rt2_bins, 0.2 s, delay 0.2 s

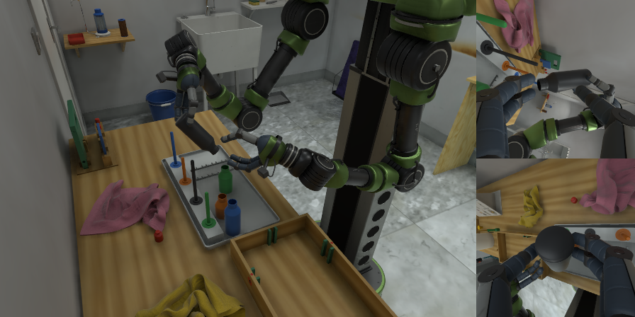R 564 -53 324, 28 49 -83, 8 -87 -48, 41, tips 0 -29 145, 12 29 147, -12 28 147. L 483 59 272, 67 -71 -22, 27 -3 96, 56, tips 0 37 145, 12 -36 147, -12 -36 146. Base. Camera 790 755 786, -35 -74 -58, -90 43 0

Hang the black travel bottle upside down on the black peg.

0 126 129 131 105 92 131 203 128 128 128 128 128 128 128 128 128 126 134 115 106 155 150 141 128 128 128 128 128 128 128 128 128 128 128 128
